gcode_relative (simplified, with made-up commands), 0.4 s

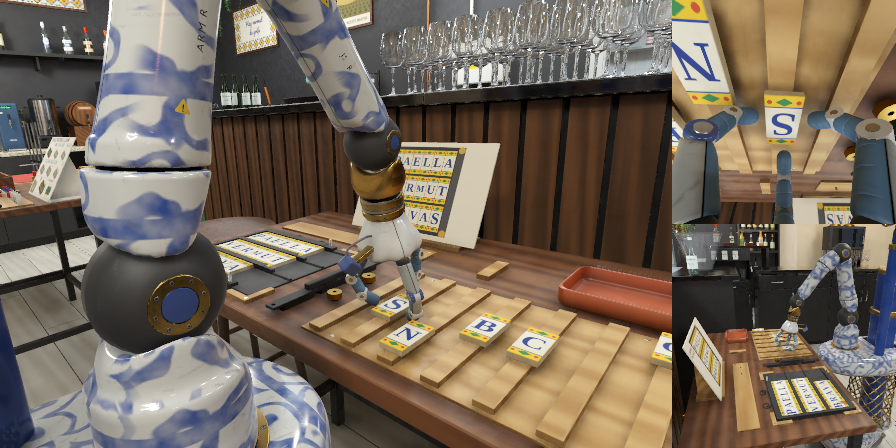R 417 12 13, 24 2 -97, 44 89 13, 57, tips 0 -40 144, 32 19 139, -28 16 136. Base. Camera -63 -344 291, 68 69 -25, 70 -71 -4

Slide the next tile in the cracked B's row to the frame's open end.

G91 G1 X-14.0 Y35.8 Z26.5 A0.0 B0.0 C0.0 S92.8
M100 (thumb) 0.0 -19.7 4.2
M100 (index) 16.0 8.9 9.3
M100 (middle) -16.8 9.9 10.0
